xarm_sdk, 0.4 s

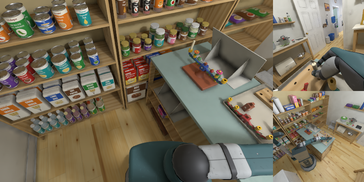R 123 -870 78, 57 -59 -57, -71 -70 0, 5, tips 15 32 125, 16 60 126, 7 44 74. Base. Head 0 54. Camera 13 173 768, 58 0 -81, 0 -100 0
arm.set_servo_cartesian([123.3, -870.4, 78.2, 179.7, -55.0, -45.4])
arm.set_gripper_position(44)
arm.move_thumb(15.4, 31.8, 124.7)
arm.move_index(15.8, 59.8, 126.1)
arm.move_middle(6.5, 43.6, 74.0)
base.move(0.0, 0.0, 0.0)
head.move(-0.1, 54.5)

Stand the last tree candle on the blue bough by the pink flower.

arm.set_servo_cartesian([123.3, -870.7, 93.6, 179.7, -55.0, -45.5])
arm.set_gripper_position(0)
arm.move_thumb(15.3, 40.4, 122.2)
arm.move_index(16.7, 51.0, 123.3)
arm.move_middle(6.6, 43.8, 69.5)
